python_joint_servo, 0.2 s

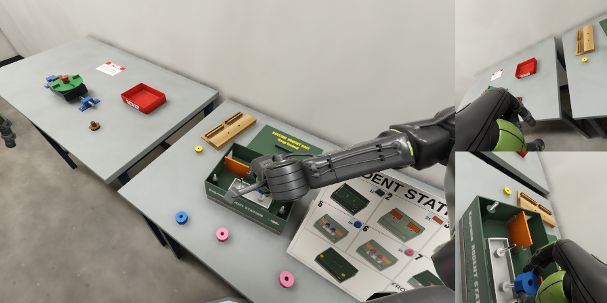R joints 81 48 -108 133 30 -86 87, 396 -176 109, 1 -20 -98, 100 6 0, 26, tips 16 26 124, 24 67 126, 6 67 125, -10 43 56, -22 42 51. L joints 112 82 -92 117 91 -71 17, 434 331 334, 0 1 -100, -94 34 0, 11, tips 15 -29 124, 15 -65 126, 6 -44 74, -10 -40 66, -21 -39 59. Torso joints 463. Base. Camera 99 -14 628, 64 -13 -76, -20 -98 0
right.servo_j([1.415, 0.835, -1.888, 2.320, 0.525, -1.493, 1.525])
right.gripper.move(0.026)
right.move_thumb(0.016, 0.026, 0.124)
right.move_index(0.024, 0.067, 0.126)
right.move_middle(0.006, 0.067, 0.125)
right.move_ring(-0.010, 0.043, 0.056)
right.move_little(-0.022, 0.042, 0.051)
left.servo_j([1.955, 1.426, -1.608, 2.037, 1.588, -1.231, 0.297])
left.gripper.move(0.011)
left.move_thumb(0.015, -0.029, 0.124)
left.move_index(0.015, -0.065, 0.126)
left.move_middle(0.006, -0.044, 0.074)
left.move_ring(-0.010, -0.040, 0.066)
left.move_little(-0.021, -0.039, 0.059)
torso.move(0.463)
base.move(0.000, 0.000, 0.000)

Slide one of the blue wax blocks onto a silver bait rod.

right.servo_j([1.398, 0.835, -1.896, 2.311, 0.503, -1.484, 1.529])
right.gripper.move(0.011)
right.move_thumb(0.017, 0.039, 0.121)
right.move_index(0.023, 0.060, 0.124)
right.move_middle(0.006, 0.061, 0.123)
right.move_ring(-0.010, 0.042, 0.056)
right.move_little(-0.021, 0.041, 0.051)
left.gripper.move(0.010)
left.move_thumb(0.015, -0.028, 0.124)
left.move_middle(0.006, -0.043, 0.074)
left.move_little(-0.021, -0.039, 0.058)
